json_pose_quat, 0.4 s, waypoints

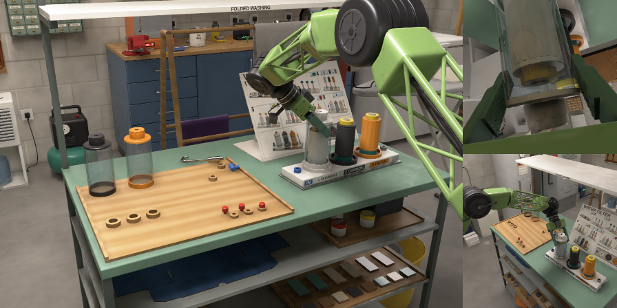R 1025 -161 150, -13 -69 -71, 98 -19 0, 73. Base. Camera -55 568 592, 86 -35 -38, -38 -92 0
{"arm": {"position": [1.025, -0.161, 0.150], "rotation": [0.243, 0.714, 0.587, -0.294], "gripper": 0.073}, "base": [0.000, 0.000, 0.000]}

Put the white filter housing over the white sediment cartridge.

{"arm": {"position": [1.025, -0.161, 0.142], "rotation": [0.242, 0.714, 0.587, -0.294], "gripper": 0.092}}
